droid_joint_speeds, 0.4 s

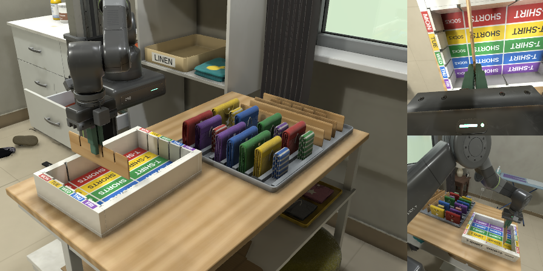R joints 38 58 55 0 66 -41, 534 -451 146, 0 0 -100, -5 100 0, 3. Torso joints 471. Base. Camera 1324 -944 638, -59 66 -45, 74 67 1

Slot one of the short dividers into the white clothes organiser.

[0.07, 0.13, -0.12, -0.01, 0.00, -0.06, 1.00, 0.000, 0.000, 0.000, 0.000]
